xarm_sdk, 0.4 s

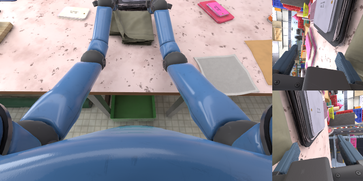R 934 -90 134, 95 15 -28, 27 4 96, 90. L 941 138 148, 96 -7 -27, -27 2 -96, 90. Base. Head 0 64. Camera 92 0 527, 43 0 -90, 0 -100 0
right.set_servo_cartesian([934.2, -90.2, 133.7, 106.1, -0.4, 98.8])
right.set_gripper_position(812)
left.set_servo_cartesian([940.8, 138.2, 148.2, -105.9, 0.0, -94.1])
left.set_gripper_position(812)
base.move(0.0, 0.0, 0.0)
head.move(0.0, 64.2)

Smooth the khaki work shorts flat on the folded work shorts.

right.set_servo_cartesian([948.7, -79.5, 117.9, 106.0, -0.4, 92.0])
left.set_servo_cartesian([955.4, 140.6, 121.4, -105.9, 0.0, -82.5])
base.move(0.1, 0.0, 0.0)
